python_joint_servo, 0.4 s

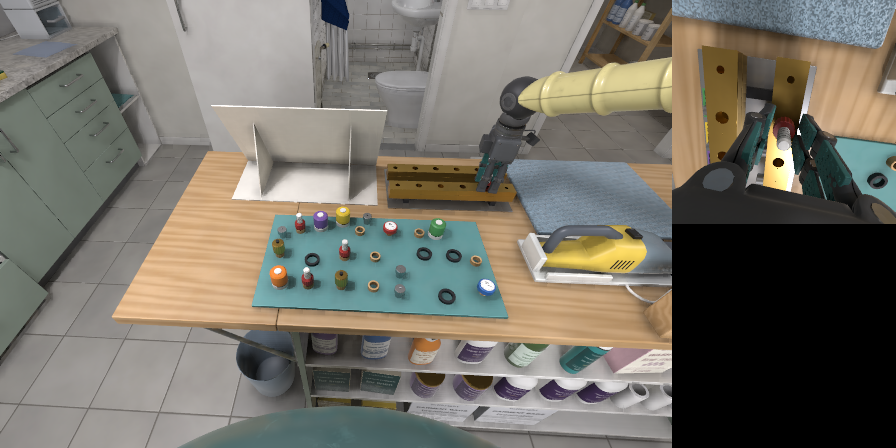R joints 125 46 33 88 -63 -63 -53, 808 -439 77, 0 0 -100, -97 24 0, 34. Torso joints 656. Base. Camera 131 -4 626, 70 -3 -72, -4 -100 0
arm.servo_j([2.179, 0.802, 0.570, 1.542, -1.096, -1.094, -0.917])
arm.gripper.move(0.034)
torso.move(0.656)
base.move(0.000, 0.000, 0.000)

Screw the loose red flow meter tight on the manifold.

arm.servo_j([2.134, 0.844, 0.659, 1.539, -1.154, -1.143, -1.559])
